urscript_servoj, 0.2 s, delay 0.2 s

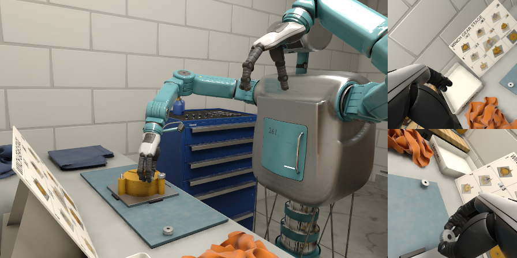R joints 108 35 -116 89 94 -32 7, 586 -119 906, 0 0 -100, 68 73 0, 19, tips 15 29 124, 22 64 126, 4 64 125. L joints 114 48 -55 116 84 -112 62, 446 220 1212, 0 0 -100, -100 0 0, 96, tips 15 12 123, 21 -106 124, 4 -106 125. Torso joints 269. Base. Camera 903 709 1226, -49 -85 -18, -87 49 4
servoj([1.8871, 0.6031, -2.0299, 1.5459, 1.6468, -0.5660, 0.1147]) # right
rq_move(203) # right
set_thumb([0.015, 0.029, 0.124]) # right
set_index([0.022, 0.064, 0.126]) # right
set_middle([0.004, 0.064, 0.125]) # right
servoj([1.9815, 0.8438, -0.9653, 2.0205, 1.4599, -1.9506, 1.0765]) # left
rq_move(0) # left
set_thumb([0.015, 0.012, 0.123]) # left
set_index([0.021, -0.106, 0.124]) # left
set_middle([0.004, -0.106, 0.125]) # left
set_torso([0.269])
set_base([0.000, 0.000, 0.0000])

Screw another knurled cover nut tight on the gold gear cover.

servoj([1.8039, 0.6492, -1.8798, 1.2404, 1.9613, -0.7348, -0.4046]) # right
rq_move(242) # right
set_thumb([0.016, 0.040, 0.121]) # right
set_index([0.021, 0.056, 0.123]) # right
set_middle([0.004, 0.061, 0.124]) # right
servoj([1.9789, 0.8452, -0.9662, 2.0222, 1.4586, -1.9490, 1.0764]) # left
set_torso([0.270])
set_base([0.000, 0.000, 0.0004])
